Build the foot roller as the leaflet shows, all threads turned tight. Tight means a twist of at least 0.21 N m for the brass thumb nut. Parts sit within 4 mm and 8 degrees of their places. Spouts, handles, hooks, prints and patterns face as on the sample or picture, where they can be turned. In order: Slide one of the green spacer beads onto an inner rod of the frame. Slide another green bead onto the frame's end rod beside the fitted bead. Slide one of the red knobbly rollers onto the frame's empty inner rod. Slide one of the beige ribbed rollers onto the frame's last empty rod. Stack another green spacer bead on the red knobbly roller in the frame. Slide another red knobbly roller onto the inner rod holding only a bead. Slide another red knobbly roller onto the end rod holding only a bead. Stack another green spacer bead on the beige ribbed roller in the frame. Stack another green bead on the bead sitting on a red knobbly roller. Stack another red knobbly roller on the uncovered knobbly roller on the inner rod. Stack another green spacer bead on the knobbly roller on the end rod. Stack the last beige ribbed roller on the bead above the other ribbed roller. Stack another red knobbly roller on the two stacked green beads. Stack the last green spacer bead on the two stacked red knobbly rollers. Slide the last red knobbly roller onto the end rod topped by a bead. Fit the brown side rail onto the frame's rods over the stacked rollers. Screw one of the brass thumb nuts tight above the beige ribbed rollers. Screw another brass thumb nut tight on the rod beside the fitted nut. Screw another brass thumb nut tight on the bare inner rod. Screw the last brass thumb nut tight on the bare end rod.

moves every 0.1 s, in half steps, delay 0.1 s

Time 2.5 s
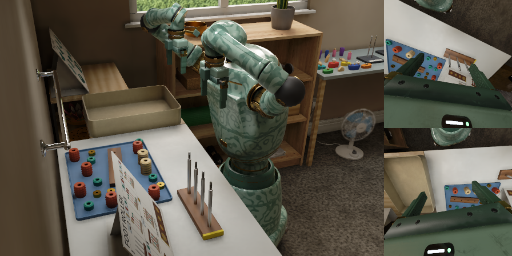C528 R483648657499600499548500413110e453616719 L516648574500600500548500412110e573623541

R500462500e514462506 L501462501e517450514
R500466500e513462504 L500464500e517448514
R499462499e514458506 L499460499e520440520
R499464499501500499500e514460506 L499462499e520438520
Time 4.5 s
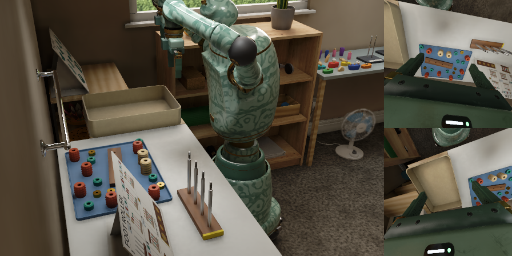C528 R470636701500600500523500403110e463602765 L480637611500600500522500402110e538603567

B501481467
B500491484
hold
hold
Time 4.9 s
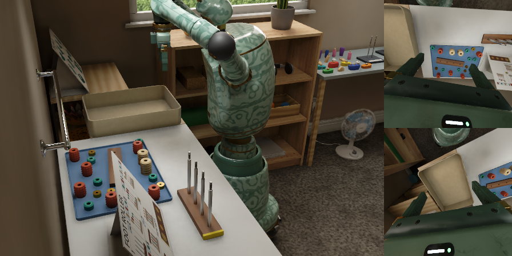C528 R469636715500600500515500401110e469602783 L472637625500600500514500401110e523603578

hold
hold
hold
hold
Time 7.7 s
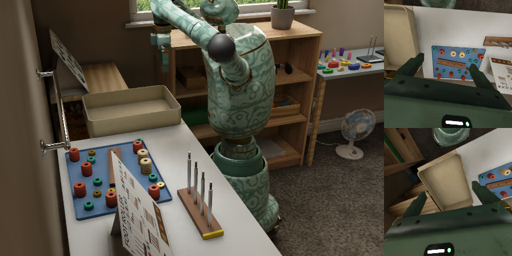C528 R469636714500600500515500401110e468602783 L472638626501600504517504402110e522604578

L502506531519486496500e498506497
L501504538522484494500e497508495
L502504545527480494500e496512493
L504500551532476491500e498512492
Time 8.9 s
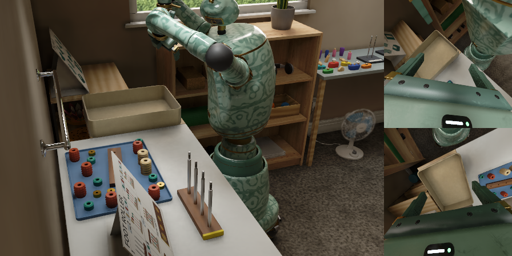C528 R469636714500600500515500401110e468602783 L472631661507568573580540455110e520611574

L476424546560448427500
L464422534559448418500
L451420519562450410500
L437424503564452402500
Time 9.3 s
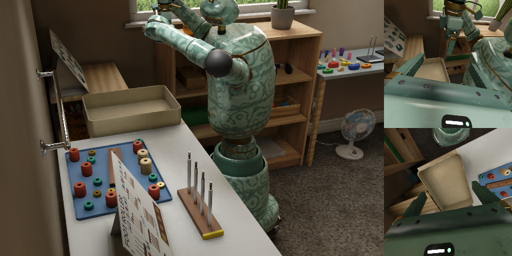C528 R469636714500600500515500401110e468602783 L465614671497524597599490505110e520617571

L426434487566454394500
L414450470569456387500
L407472454572458383500
L405496441573460381500
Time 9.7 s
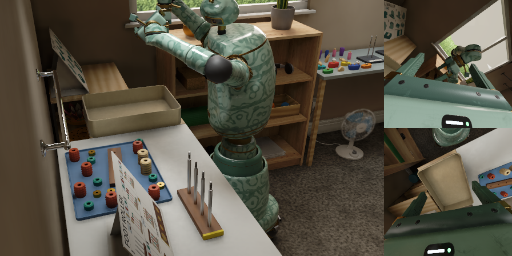C528 R469636714500600500515500401110e468602783 L448601667468489594555417509110e520621569

L405522434574462380500
L413542432575462381500
L428554433573460385500e502516495
L447556443567460395500e502502499
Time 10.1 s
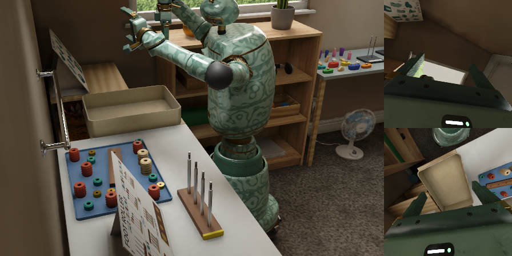C528 R469636714500600500515500401110e468602783 L431606655434486574483407467110e520625567

L469548453558460407500e498498501
L488544463548460418500e494492506
L507546471540460424500e496488505
L520546475536460429500e497484506
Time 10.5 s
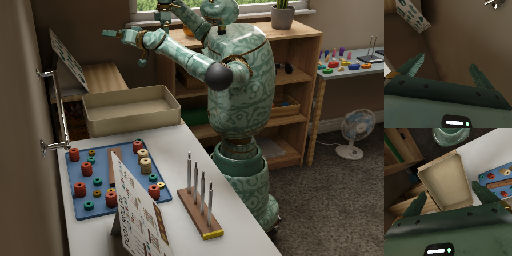C528 R469636714500600500515500401110e468602783 L423618644414518548449466421110e520624568

L534548479531462434500e497486506
L545548479526462437500e498486505
L554544478519462441500e497486506
L561540482513464446500e495486507
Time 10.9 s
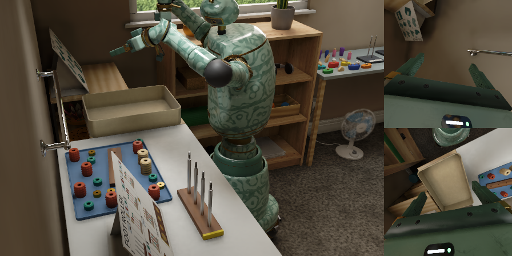C528 R469636714500600500515500401110e468602783 L430628639418546533465504406110e520622569

L565536481509466451500e495488507
L567530480505468456500e497488506
L566524479501470461500e497488506
L562516479496472465500e497486506
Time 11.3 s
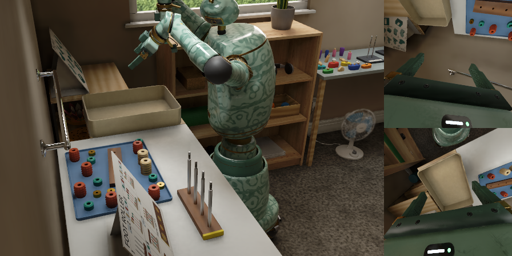C528 R469636714500600500515500401110e468602783 L444636635433572518495520402110e520620570

L559510478495476471500e497490506
L554504478493478476500e494494506
L547500478491480480500e496492505
L542498481490484483500e498488505
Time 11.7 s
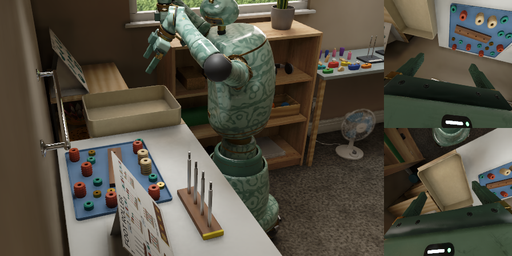C528 R469636714500600500515500401110e468602783 L458638630450586503520514403110e519618571

L538496481490486487500e500490504
L531494482491488492500e498494504
L526494485492490493500e497498502
L521494488493492495500e498496504
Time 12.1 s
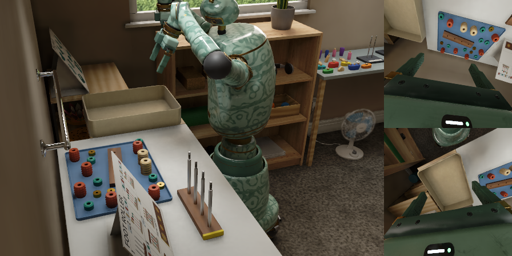C528 R469636714500600500515500401110e468602783 L464638626457590493529507405110e519617571

L516494491494494497500e498496504
L512494493494496497500e499494503
L510494494e501496502
L507496496497498499500e500498500
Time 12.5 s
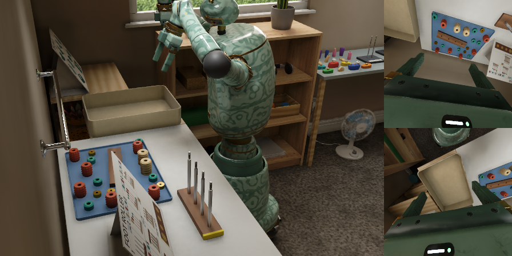C528 R469636714500600500515500401110e468602783 L468636624460591486534500406110e519616572

hold
hold
hold
L500500500500500500494
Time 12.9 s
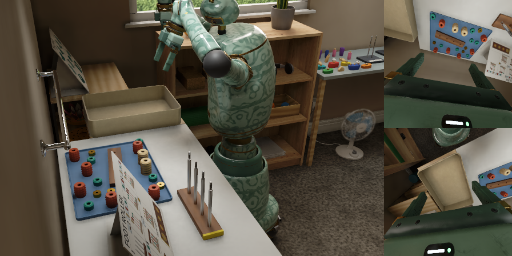C528 R469636714500600500515500401110e468602783 L469636623460591485535500406110e519616572

L493506499
L485518497499498503477
L468538493498496504500
L453554490498494504460
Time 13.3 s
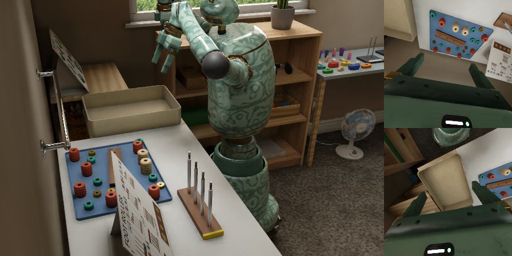C528 R469636714500600500515500401110e468602783 L465641622459590484536499407087e516618571

L440568488498492505482
L434576485497492506487
L431580484495492507500
L429580485496492509493
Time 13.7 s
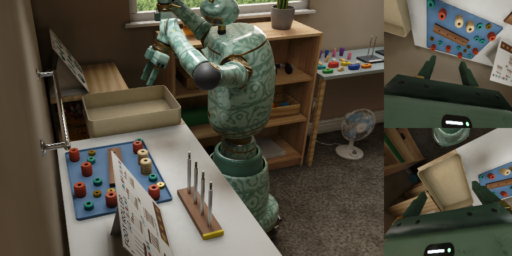C528 R469636714500600500515500401110e468602783 L451657619457588479542498409057e509629571

L430580487496492509500
L430580487496492509500
L429580485496492509500
L430580482496492509500
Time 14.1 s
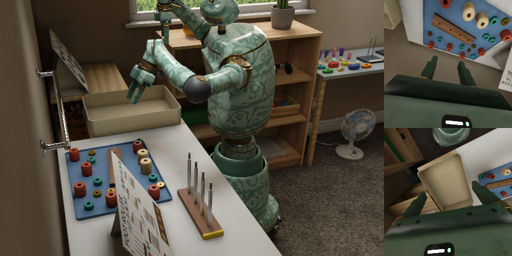C528 R469636714500600500515500401110e468602783 L438672616454585474547498412050e503638572

L431580484496492509500
L429580485495492507500
L429580485495492507500
L429580485496492509500
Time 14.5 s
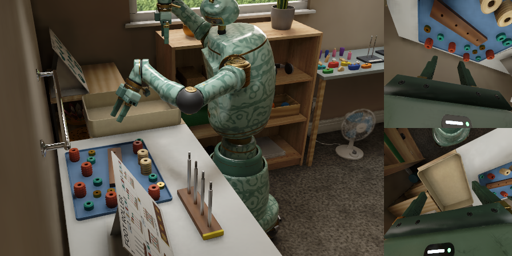C528 R469636714500600500515500401110e468602783 L422690613452582468552498415050e497650576

L429578485496492509500
L430578487496492509500
L430580487496492509500
L432578486496492509500e468538541
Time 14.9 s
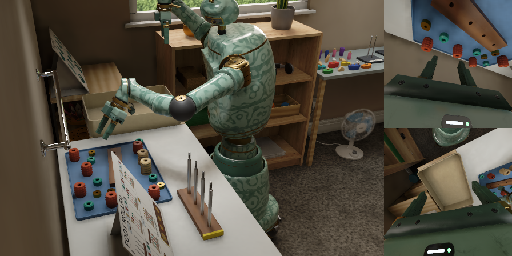C528 R469636714500600500515500401110e468602783 L407708610450578463558498419050e490661582

L441572485496492509500e473532541
L452562488497494506500e478528538
L472546495
L490530499499500503500
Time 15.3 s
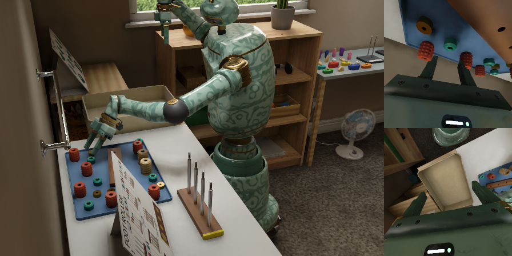C528 R469636714500600500515500401110e468602783 L395724607449575458562498422050e483669593

L497512499
hold
L500498500
hold
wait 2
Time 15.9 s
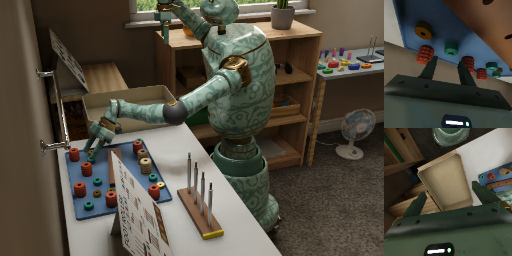C528 R469636714500600500515500401110e468602783 L395726607448575458562499422050e483670593

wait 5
L505506502
L507516501
L507528501499500503500
L503532501
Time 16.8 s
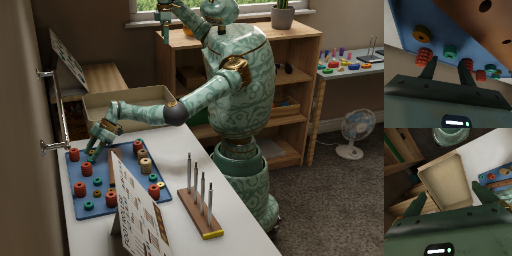C528 R469636714500600500515500401110e468602783 L396729607448574458562499422050e484672593

L503526501
L501514502
L501506502
hold
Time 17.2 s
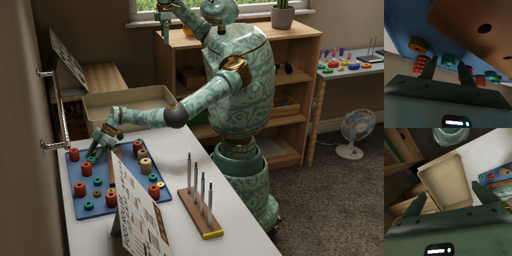C528 R469636714500600500515500401110e468602783 L396733607448574458562499422050e484674594

hold
L502498499500500500460
L502498499500500500460
L502498499500500500460
L500500500500500500490
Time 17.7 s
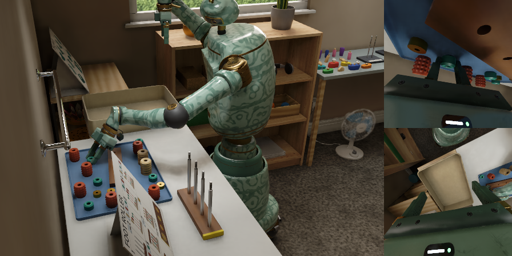C528 R469636714500600500515500401110e468602783 L396733607448574458562499422032e484674594

L500500500500500500490
L501498502500500500490
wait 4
L501490497
L502478496
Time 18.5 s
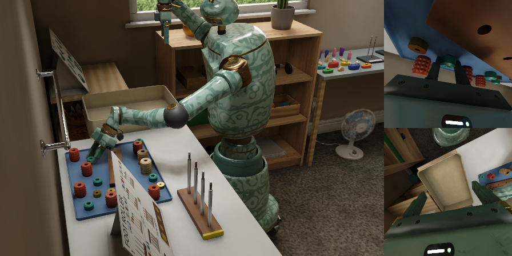C528 R469636714500600500515500401110e468602783 L396733607448574458562499422032e484674594

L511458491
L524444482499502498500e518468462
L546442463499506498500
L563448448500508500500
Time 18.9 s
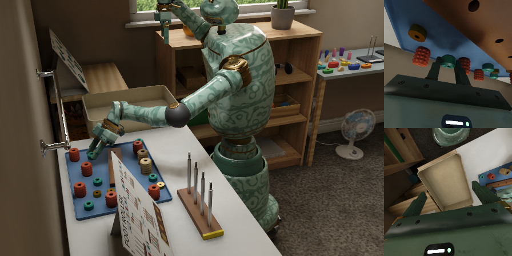C528 R469636714500600500515500401110e468602783 L399724604447574458561499421032e489668585

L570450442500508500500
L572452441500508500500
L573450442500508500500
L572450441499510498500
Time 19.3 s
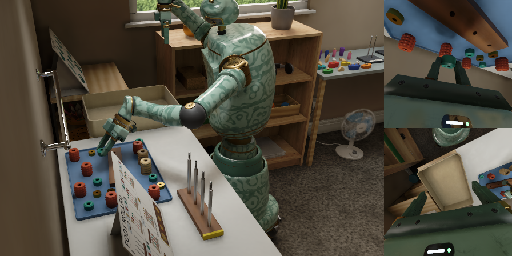C528 R469636714500600500515500401110e468602783 L412714593445574461556499417033e502664574

L572450441499510498500
L573450442502508499500
L573452442502508499500
L572450441500510500500
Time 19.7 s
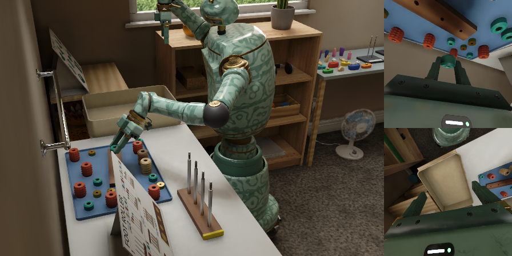C528 R469636714500600500515500401110e468602783 L428704581442574465550499414032e522657563

L572450441499510498500
L571450443499508498500
L571452443500508500500
L571452443500510500500
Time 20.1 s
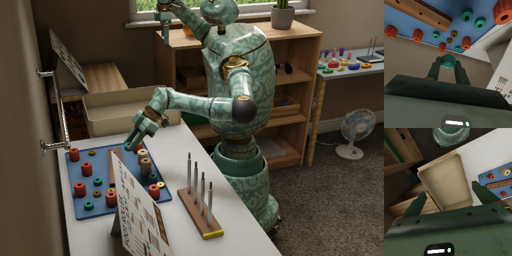C528 R469636714500600500515500401110e468602783 L443693568441574469544498410032e544650560

L573452442500510500500
L574456444500508500500e587488520
L581466447502506499500e588494526
L586480449502504499500e589494532
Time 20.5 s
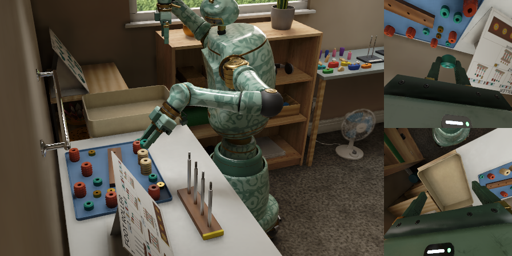C528 R469636714500600500515500401110e468602783 L459683556438574474538498407032e565646563

L592490452500504500500e589496539
L594498456e585500544
L595506460e577506546
L593510461e572508549
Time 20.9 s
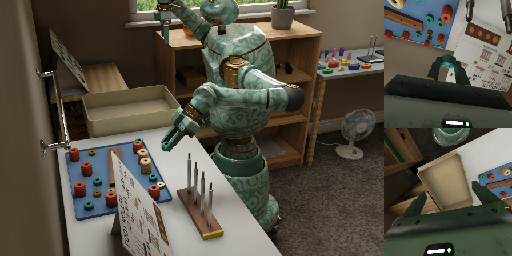C528 R469636714500600500515500401110e468602783 L482680545438574476535499406032e588646574

L584510466e558508545
L571508471e544510537
L548506480e527510524
L530504488
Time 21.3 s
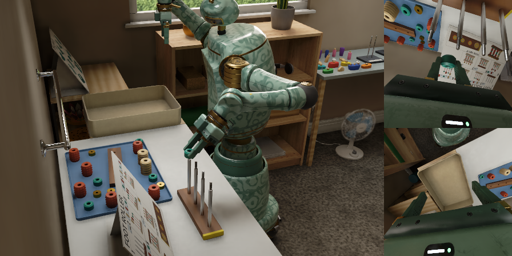C528 R469636714500600500515500401110e468602783 L497682538438574476535499406032e597648581

L515502494
hold
hold
hold
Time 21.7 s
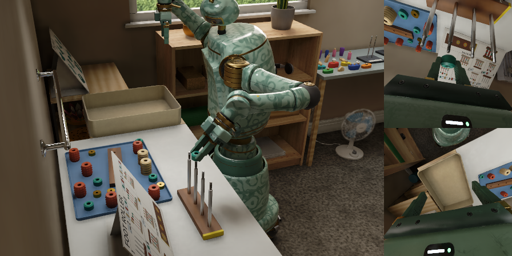C528 R469636714500600500515500401110e468602783 L501683537438575476535499406032e599648583

hold
hold
L501498502
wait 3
L499510503
L499522507501500497500
L498536505
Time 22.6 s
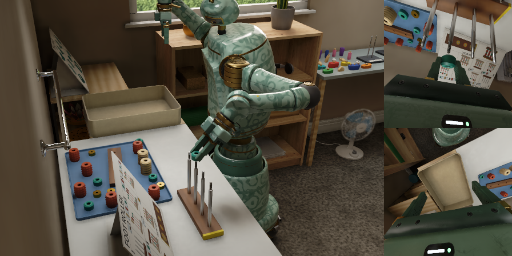C528 R469636714500600500515500401110e468602783 L501685537438575476535499406032e599648583

L499550503e500518500
L500562500e501526502
L501570502e501524502
L501580502e497526499
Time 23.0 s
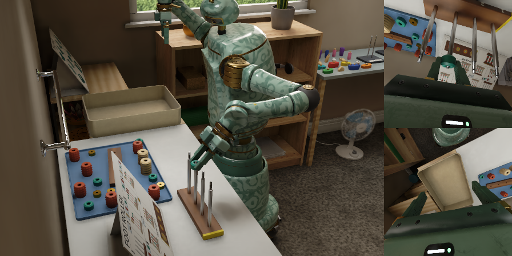C528 R469636714500600500515500401110e468602783 L501696538439575476535499406032e599653583

L501588502e494530497
L501594502e494530497
L501592502500500500500e491532496
L501578502
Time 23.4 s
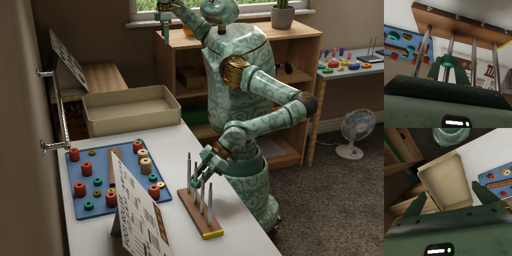C528 R469636714500600500515500401110e468602783 L501714538439575476535499406032e598658582

L503560501
L503540501
L500522500
L500508500
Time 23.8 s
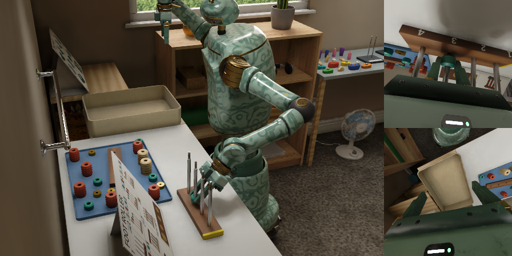C528 R469636714500600500515500401110e468602783 L501728538438575476535499406032e596662581

hold
hold
L501500502500500500510
L501500502500500500508
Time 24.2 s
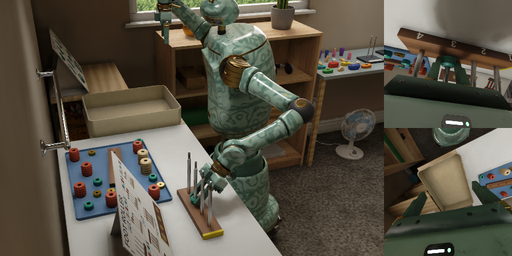C528 R469636714500600500515500401110e468602783 L501729538439575477535499406032e595662581

L502498499
hold
hold
hold
L510496506e510504510
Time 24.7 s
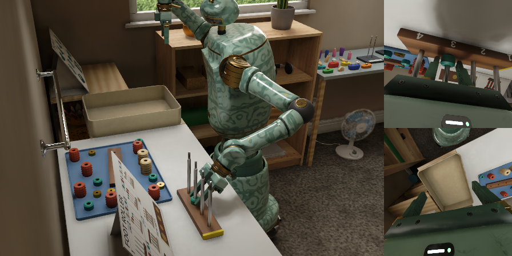C528 R469636714500600500515500401110e468602783 L501729538439575477535499406040e595662581

L521492513e521502520
L536486528e536496535
L543478547e543472540
L522470571e535454529
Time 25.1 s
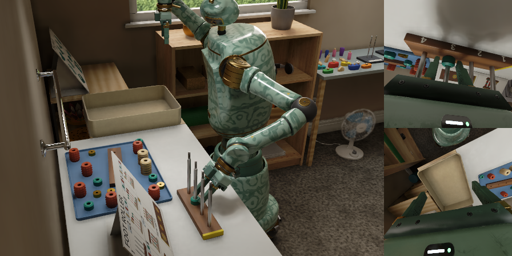C528 R469637714500600500515500401110e468603783 L506727541439575477535499406040e600662585

L492466587e517460513
L464464591500504500500
L447464585499506498504
L428462568499512494500
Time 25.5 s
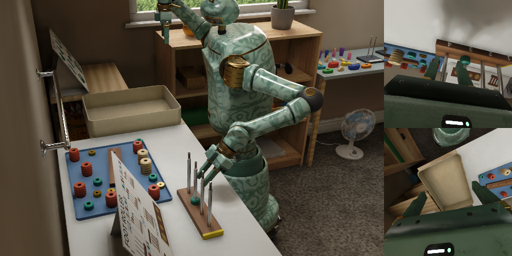C528 R469636714500600500515500401110e468602783 L505720558439575477534499406040e605656589

L416462550498520492503e430498429
L404470534498524492500e413492420
L397474522499526494500e401488423
L394478512501524497500e391488433
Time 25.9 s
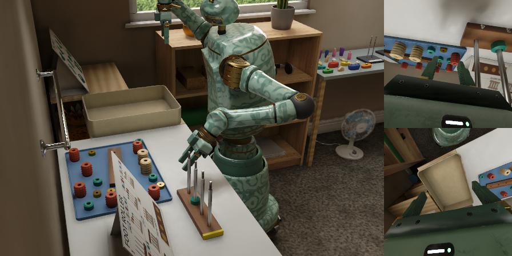C528 R469636714500600500515500401110e468602783 L485712570440578484519495402047e585655572

L394484507502522499500e393488446
L392488504501520502500e394488454
L394490503502520503500
L393490501503518505500
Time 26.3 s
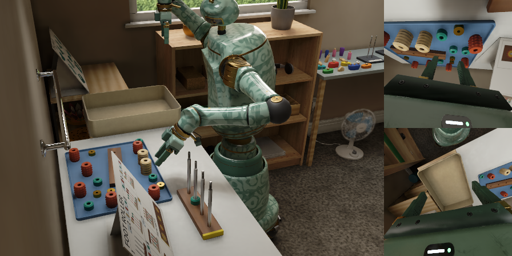C528 R469636714500600500515500401110e468602783 L464709572439579494505496400047e568653563

L392492499503518505500
L392492499502518503500
L394494500502518503500
L394498500503518505500
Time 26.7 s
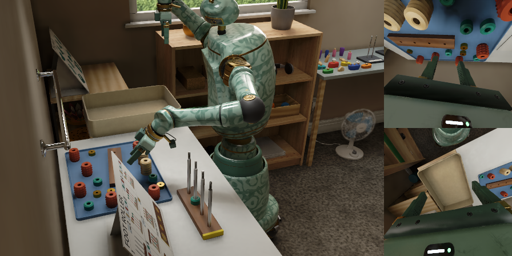C528 R469636714500600500515500401110e469602783 L440708572437578505491498400047e545650560

L397504496503518505500e396490515
L404528497500516504500
L416550495500512504500
L444568495500508504500
